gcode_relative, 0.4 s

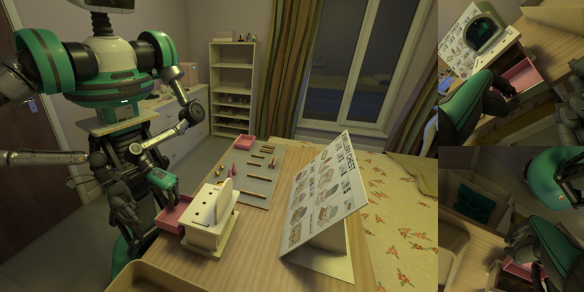R 342 -202 71, 92 10 -37, -37 -3 -93, 6, tips 15 36 124, 23 57 125, 6 58 125, -10 40 66, -21 39 60. L 348 -72 47, 16 6 -99, -95 -26 -17, 2, tips 15 -38 124, 24 -54 126, 6 -55 125, -10 -42 56, -22 -42 50. Base. Camera 840 -406 575, -55 69 -46, 78 62 -1

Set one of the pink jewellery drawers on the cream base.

T1 G91 G1 X0.0 Y0.0 Z0.0 A0.0 B0.0 C0.0 S6.3
T2 G91 G1 X4.0 Y2.4 Z-0.5 A-1.1 B0.9 C1.4 S0.0
T2 M100 (index) 0.1 0.6 -1.0
T2 M100 (ring) 0.4 -1.1 -1.2
